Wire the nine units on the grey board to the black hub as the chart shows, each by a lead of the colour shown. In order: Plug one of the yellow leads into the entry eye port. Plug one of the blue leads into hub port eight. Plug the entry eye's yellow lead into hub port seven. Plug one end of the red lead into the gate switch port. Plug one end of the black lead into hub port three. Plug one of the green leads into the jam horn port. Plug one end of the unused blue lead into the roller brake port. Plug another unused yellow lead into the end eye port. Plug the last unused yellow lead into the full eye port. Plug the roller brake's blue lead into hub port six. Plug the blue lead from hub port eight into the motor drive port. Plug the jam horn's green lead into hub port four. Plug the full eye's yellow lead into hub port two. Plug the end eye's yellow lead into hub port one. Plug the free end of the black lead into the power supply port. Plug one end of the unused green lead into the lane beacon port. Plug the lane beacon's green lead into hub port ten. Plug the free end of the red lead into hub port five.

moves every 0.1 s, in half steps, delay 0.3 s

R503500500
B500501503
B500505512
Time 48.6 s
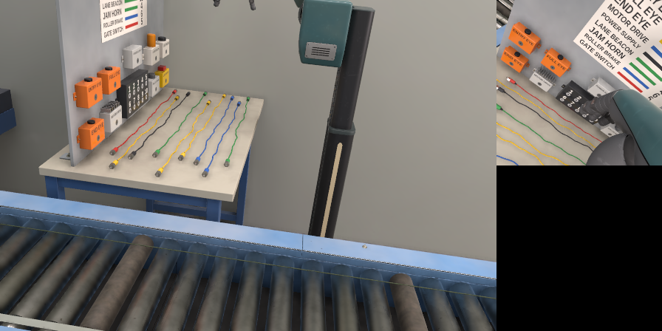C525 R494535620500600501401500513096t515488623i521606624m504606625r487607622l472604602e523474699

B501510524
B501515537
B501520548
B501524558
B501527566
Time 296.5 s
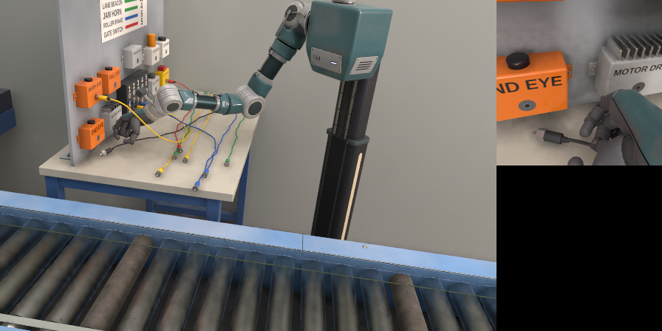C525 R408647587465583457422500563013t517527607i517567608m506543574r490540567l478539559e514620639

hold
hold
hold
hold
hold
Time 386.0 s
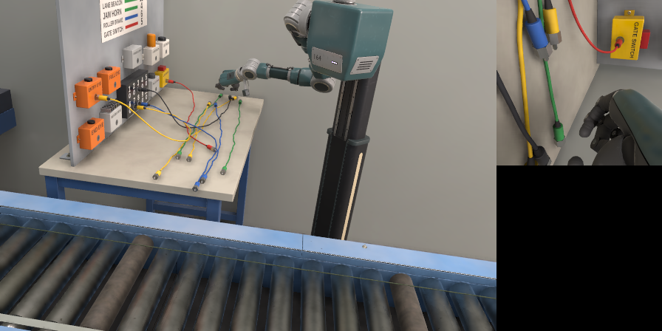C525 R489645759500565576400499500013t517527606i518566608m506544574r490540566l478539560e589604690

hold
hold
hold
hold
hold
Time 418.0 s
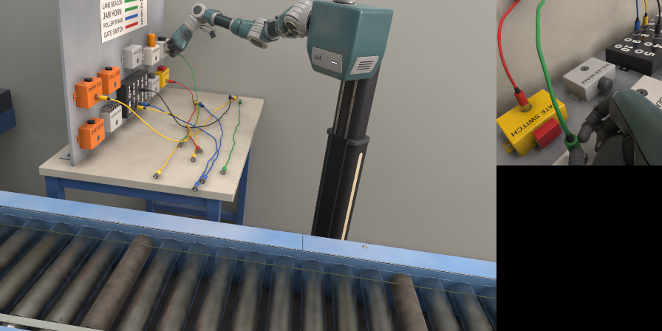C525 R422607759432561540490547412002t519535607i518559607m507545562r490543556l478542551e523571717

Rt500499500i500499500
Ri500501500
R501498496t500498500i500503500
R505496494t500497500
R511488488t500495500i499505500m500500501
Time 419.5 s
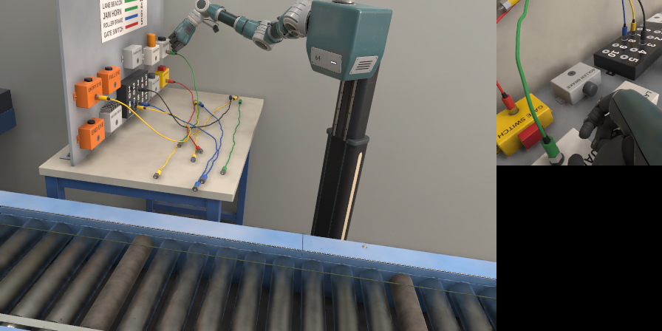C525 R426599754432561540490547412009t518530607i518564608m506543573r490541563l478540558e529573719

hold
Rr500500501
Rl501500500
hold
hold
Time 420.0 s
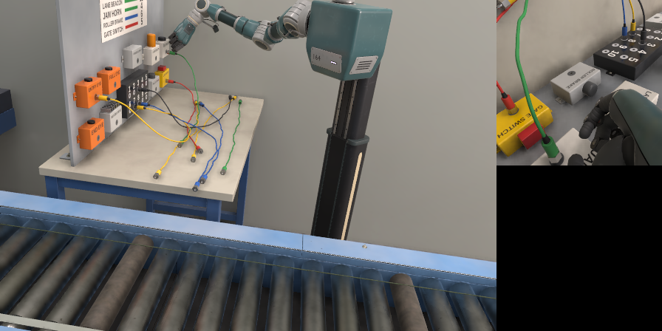C525 R426599754432561540490547412009t518530607i518565608m506543574r490541565l478539559e529573719

hold
hold
hold
R498520509t500499500
R494540518
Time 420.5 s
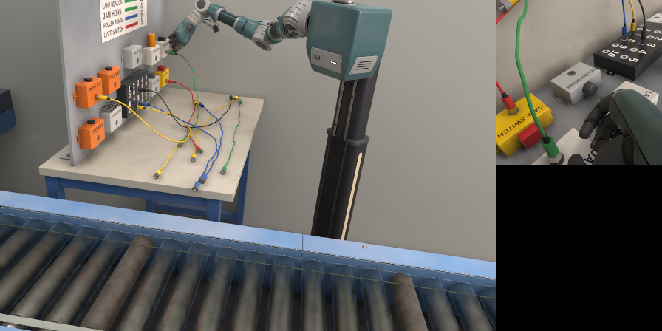C525 R426599754432561540490547412010t518530607i518565608m506543574r490541566l479539559e529573719

R491542518e475492496
R490528513
R496516509
R498510503
hold
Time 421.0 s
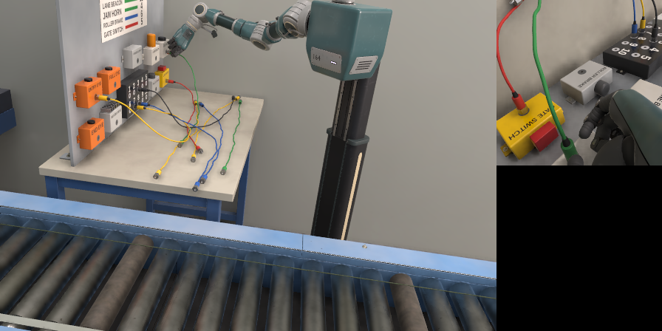C525 R423607758432561540490547412010t518529607i518565608m506543574r490541566l479539559e526572718

hold
hold
hold
hold
hold
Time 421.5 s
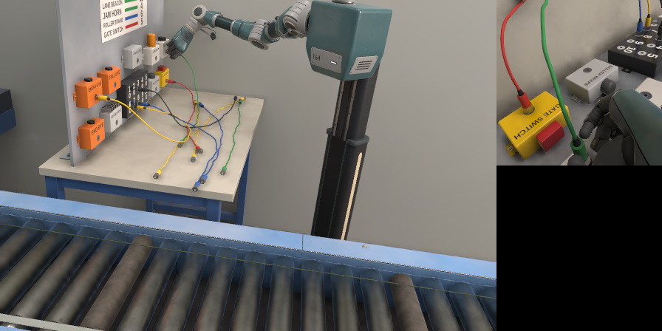C525 R423608759432561541490547412010t518529607i518565608m506543574r490541566l479539559e525572717

hold
hold
hold
hold
hold
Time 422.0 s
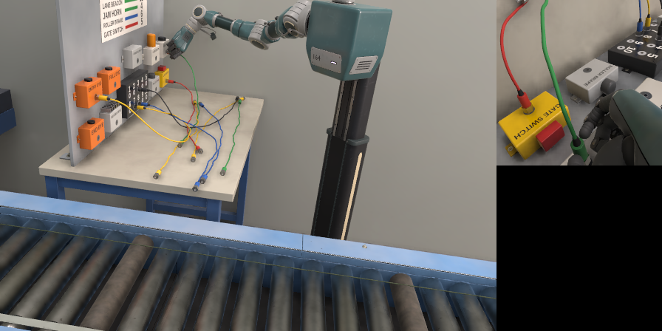C525 R423608759432561541490547412010t518529607i518565608m506543574r490541566l479539559e525572717

Rt500501500
Rt500505500i501495500
R501498498
Ri501495500
Rt500501500i500495500
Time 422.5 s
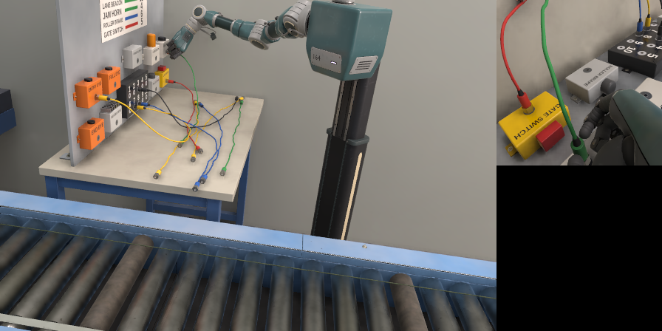C525 R423608759432561541490547412009t518530607i518564608m506543574r490541566l479539559e525572717

Rt501504497i501494497m500500499
Rt502516490i503483489m500500497r500500498l500500498
Rt504527481i506476480r500500497
Rt504529479i506475478m500500497l501500497
Rt504530478i506472477m500500497r500500497
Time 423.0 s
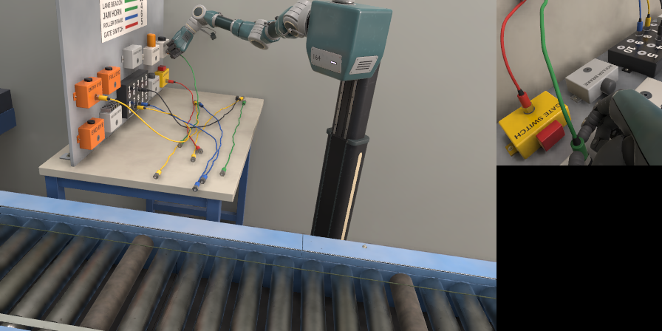C525 R423608759432561541490547412003t518533606i519559608m506543573r490541565l479539559e524572717

Rt504530477m500500497r500500497l501501497
Rt503530476m500500497
Rm500500497r500500497l500500498
Rt502528478i506473478m500500497l500500498
Rt502525482i506475482m500500497r500501497l500500498
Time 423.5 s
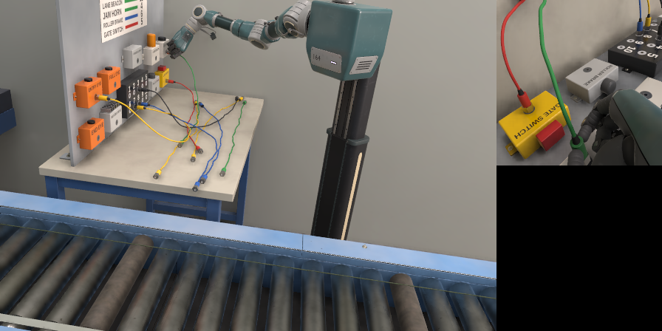C525 R423608759432561541490547412002t519534607i518559608m506543568r490541561l479540555e524572717

Rt501521485i505478485m500500497l500501498
Rt500517489i503482489m500500497r499501497l500501498
Rt500516489m500501498
Rt500515490i503484490r499501498l500501499
Rt500516489i502483489m500502499r500502499
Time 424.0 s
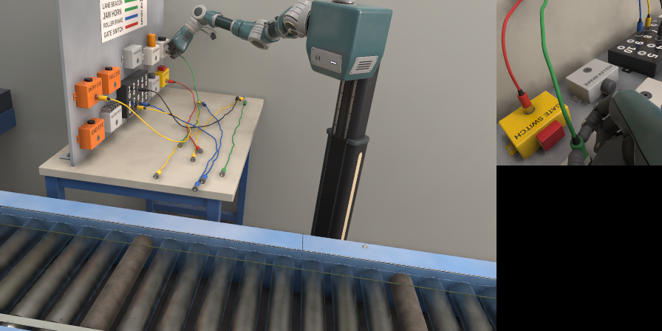C525 R423608759432561540490547412002t519534607i518559608m506543563r490541557l479541552e524572717

Rt501520488i503480487m500501500l500501500
Rr500501500
Rt501521486i503479485
R501496496i504479485
R498494496
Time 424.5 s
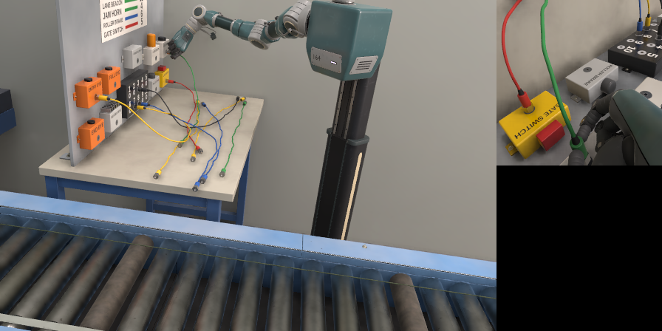C525 R423608759432561541490547412004t518534607i519559608m506545562r490543555l478542551e524572717

R498492496
R495494494t502523485i504478484
R494494495t503525482i505476481
R491494498t503528479i506474478
R490494500t504530476i507472475
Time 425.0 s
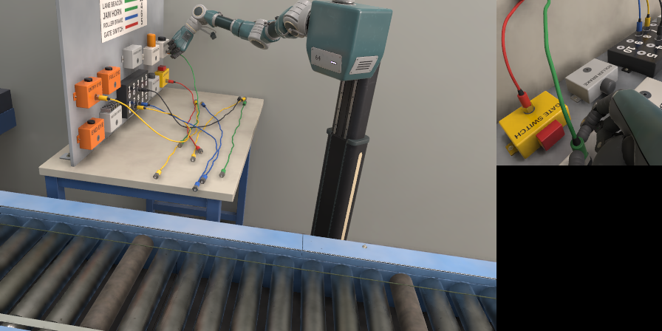C525 R423608759432561541490547412003t518534607i519559608m506545562r490543556l478542551e524572717

R490494497
hold
Rt504529477
hold
hold
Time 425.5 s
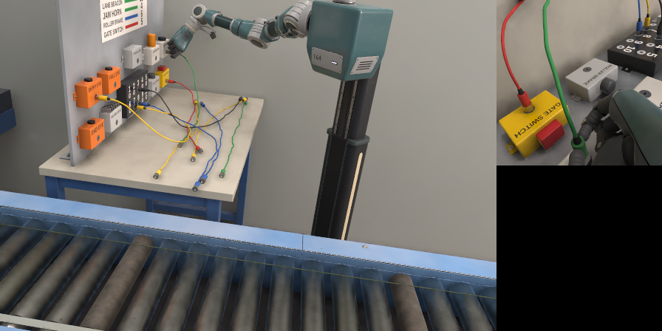C525 R423608759432561540490547412003t519535606i518560608m506545562r490543556l478542551e523571717

hold
R491492498
R490490497
R488492496
R488494496
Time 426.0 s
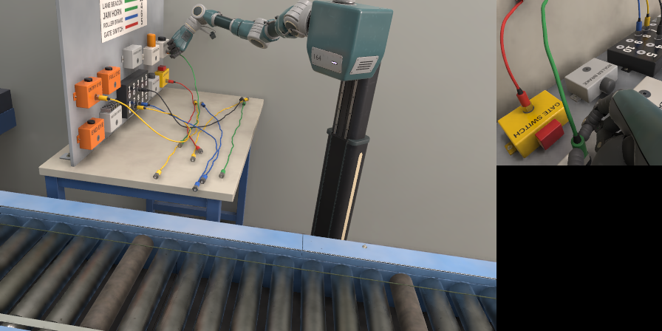C525 R422608759432561540490547412003t520535606i518560607m506545562r490543556l478542551e523571717

R486494499
R484492501
Rt500527478i507470478
R487496497
hold
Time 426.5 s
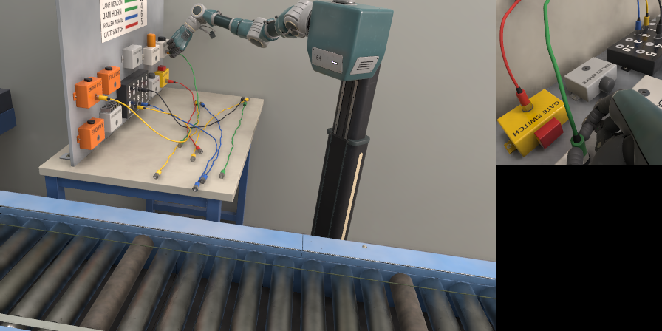C525 R422607760432561540490547412002t521536606i518561606m506545562r490543556l478542551e522570717

Ri507468476
hold
hold
hold
R495494496
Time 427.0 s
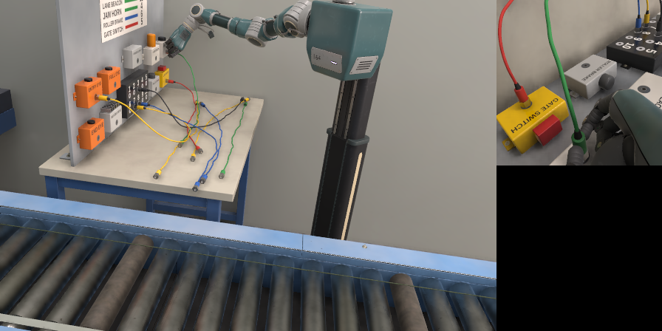C525 R420607760432561540490547412002t521537606i518562608m506545562r490543556l478542551e521570717

R494494498
hold
R492494497
R491494498
R489492502
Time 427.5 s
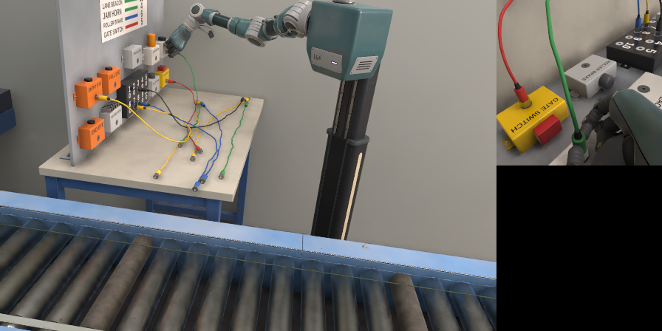C525 R420607760432561540490547412002t521537606i518562608m506545562r490543556l478542551e520570717

R488492499t499525480i507468475
R488494496
hold
hold
hold
